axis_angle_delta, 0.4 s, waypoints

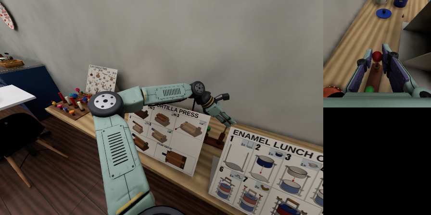R 648 -339 193, -17 -77 -61, -98 21 0, 22. Base. Camera 244 0 563, 81 0 -58, 0 -100 0

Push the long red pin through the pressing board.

position: 0.8 1.6 14.8; rotation: 0.09 0.54 0.84 14.3; gripper: 0.0
base: 0.0 0.0 0.0
